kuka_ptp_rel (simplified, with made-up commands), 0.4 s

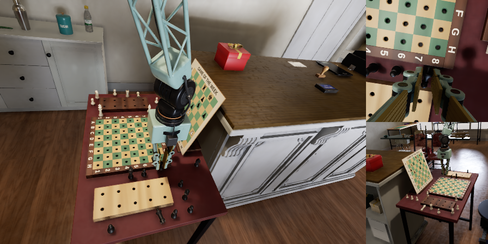R joints 55 36 119 0 24 -57, 409 -539 66, 0 0 -100, 4 -100 0, 18. Torso joints 109. Base. Camera 3 -395 662, 69 -32 -65, -27 -94 19

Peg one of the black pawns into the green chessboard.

PTP_REL {A1 -1.91, A2 0.11, A3 -1.83, A4 -0.48, A5 1.76, A6 -12.81}
GRIP(12.4)
